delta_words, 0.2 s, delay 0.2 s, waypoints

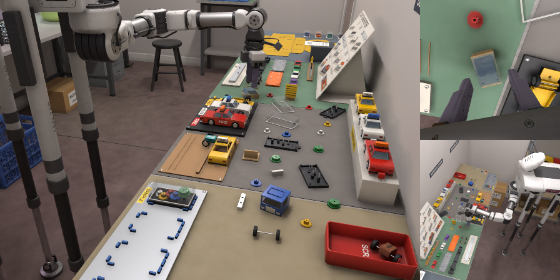R 157 457 1311, -1 100 0, 21 0 -98, 51. Base. Camera 1322, 0 47 88, 100 -1 0

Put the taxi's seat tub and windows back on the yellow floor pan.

R right 8 down 12 away 7 ccw 2 tipright 1 B500500500
